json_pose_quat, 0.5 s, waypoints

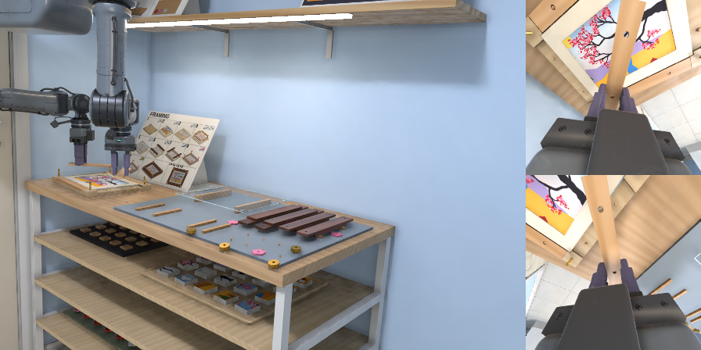R 298 -30 89, 0 -1 -100, 56 -83 1, 27. L 350 211 89, 0 0 -100, -86 -50 0, 27. Base. Camera -899 -1165 402, 88 44 -18, 46 -89 6
{"right": {"position": [0.298, -0.030, 0.089], "rotation": [0.003, 0.957, 0.291, -0.001], "gripper": 0.027}, "left": {"position": [0.350, 0.211, 0.089], "rotation": [0.000, 0.867, -0.498, 0.001], "gripper": 0.027}, "base": [0.000, 0.000, 0.000]}

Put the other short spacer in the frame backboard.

{"right": {"position": [0.302, 0.010, 0.089], "rotation": [0.000, 1.000, -0.008, 0.001], "gripper": 0.000}, "left": {"position": [0.349, 0.210, 0.089], "rotation": [0.000, 0.867, -0.499, 0.000], "gripper": 0.000}, "base": [0.000, -0.001, 0.000]}
